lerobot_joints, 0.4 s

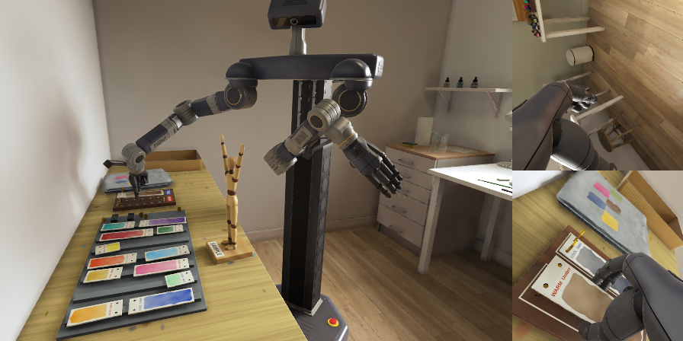R joints 85 72 -115 68 48 -84 127, 287 -629 59, -5 -1 -100, -61 -80 4, 51, tips 15 14 125, 23 80 125, 6 80 125, -10 41 61, -22 40 55. L joints -69 46 82 135 -95 -93 -35, 199 341 276, -70 29 -65, -58 -76 29, 96, tips 15 12 123, 21 -106 124, 4 -106 125, -13 -107 122, -28 -104 102. Torso joints 608. Base. Camera 1071 516 533, -80 -53 -27, -55 83 1
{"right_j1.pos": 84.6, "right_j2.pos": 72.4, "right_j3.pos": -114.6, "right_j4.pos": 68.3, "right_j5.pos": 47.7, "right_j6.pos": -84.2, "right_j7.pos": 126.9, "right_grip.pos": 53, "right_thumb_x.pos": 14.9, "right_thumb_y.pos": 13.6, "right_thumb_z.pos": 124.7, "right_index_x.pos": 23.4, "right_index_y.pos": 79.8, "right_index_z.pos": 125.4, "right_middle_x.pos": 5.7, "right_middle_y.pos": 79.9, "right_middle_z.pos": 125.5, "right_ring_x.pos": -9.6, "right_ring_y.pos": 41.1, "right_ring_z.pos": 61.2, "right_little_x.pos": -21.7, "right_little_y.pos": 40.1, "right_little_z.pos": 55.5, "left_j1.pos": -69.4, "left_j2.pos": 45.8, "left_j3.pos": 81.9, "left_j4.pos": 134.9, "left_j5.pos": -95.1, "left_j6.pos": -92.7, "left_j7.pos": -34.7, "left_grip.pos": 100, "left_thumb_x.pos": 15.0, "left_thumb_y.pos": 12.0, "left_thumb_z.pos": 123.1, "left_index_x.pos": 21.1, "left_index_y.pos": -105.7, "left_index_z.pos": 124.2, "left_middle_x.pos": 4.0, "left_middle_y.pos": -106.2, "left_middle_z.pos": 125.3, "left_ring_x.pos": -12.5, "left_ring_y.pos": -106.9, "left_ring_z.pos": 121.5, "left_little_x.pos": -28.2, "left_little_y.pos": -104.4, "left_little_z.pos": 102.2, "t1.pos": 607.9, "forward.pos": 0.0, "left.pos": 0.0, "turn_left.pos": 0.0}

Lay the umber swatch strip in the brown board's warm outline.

{"right_j1.pos": 84.3, "right_j2.pos": 71.4, "right_j3.pos": -114.9, "right_j4.pos": 67.3, "right_j5.pos": 47.1, "right_j6.pos": -83.5, "right_j7.pos": 127.1, "right_grip.pos": 38, "right_thumb_x.pos": 15.3, "right_thumb_y.pos": 17.0, "right_thumb_z.pos": 124.6, "right_index_x.pos": 23.1, "right_index_y.pos": 77.7, "right_index_z.pos": 125.3, "right_middle_x.pos": 5.7, "right_middle_y.pos": 78.2, "right_middle_z.pos": 125.2, "right_ring_x.pos": -9.6, "right_ring_y.pos": 40.8, "right_ring_z.pos": 61.4, "right_little_x.pos": -21.5, "right_little_y.pos": 40.1, "right_little_z.pos": 55.4, "left_j1.pos": -69.3, "left_j2.pos": 45.8, "left_j3.pos": 81.9, "left_j4.pos": 134.8, "left_j5.pos": -95.1, "left_j6.pos": -92.7, "left_j7.pos": -34.8, "left_grip.pos": 100, "left_thumb_x.pos": 15.0, "left_thumb_y.pos": 12.0, "left_thumb_z.pos": 123.1, "left_index_x.pos": 21.1, "left_index_y.pos": -105.7, "left_index_z.pos": 124.2, "left_middle_x.pos": 4.0, "left_middle_y.pos": -106.2, "left_middle_z.pos": 125.3, "left_ring_x.pos": -12.6, "left_ring_y.pos": -106.9, "left_ring_z.pos": 121.5, "left_little_x.pos": -28.2, "left_little_y.pos": -104.4, "left_little_z.pos": 102.2, "t1.pos": 607.9, "forward.pos": 0.0, "left.pos": 0.0, "turn_left.pos": 0.0}
